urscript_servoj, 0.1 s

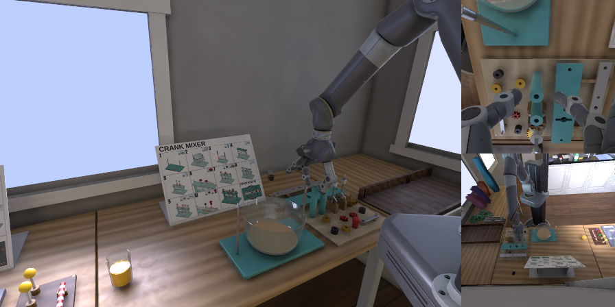R joints -16 29 9 110 -19 49 -14, 525 207 947, 0 0 -100, 87 50 0, 50, tips 0 -39 176, 30 122 160, 0 35 178, -30 125 156. Torso joints 782. Base. Camera -318 446 1342, 94 8 -32, 9 -100 1
servoj([-0.2836, 0.4975, 0.1611, 1.9191, -0.3358, 0.8580, -0.2363])
rq_move(172)
set_thumb([0.000, -0.039, 0.176])
set_index([0.030, 0.122, 0.160])
set_middle([0.000, 0.035, 0.178])
set_ring([-0.030, 0.125, 0.156])
set_torso([0.782])
set_base([0.000, 0.000, 0.0000])

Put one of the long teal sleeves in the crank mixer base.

servoj([-0.2862, 0.5190, 0.1575, 1.9295, -0.3311, 0.8171, -0.2194])
rq_move(182)
set_thumb([0.000, -0.036, 0.176])
set_index([0.030, 0.125, 0.156])
set_middle([0.000, 0.032, 0.178])
set_ring([-0.030, 0.124, 0.157])
